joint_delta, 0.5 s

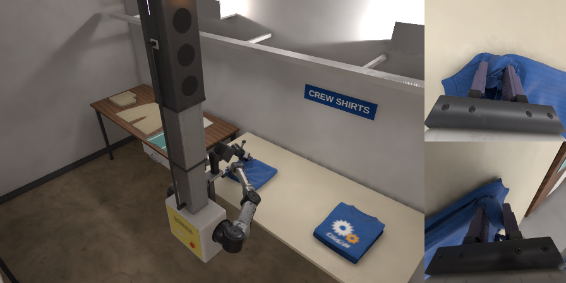R joints 74 -22 -71 43 67 -52 56, 593 315 53, 26 64 -72, -16 77 62, 26. L joints 81 32 -81 49 73 -48 -149, 801 335 47, 64 -7 -77, 13 -97 20, 28. Torso joints 189. Base. Camera -678 -962 1529, 55 63 -55, 72 -69 -7

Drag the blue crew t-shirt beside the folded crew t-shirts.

R499501506508494516504509 L491514526465538503438508 B500500500
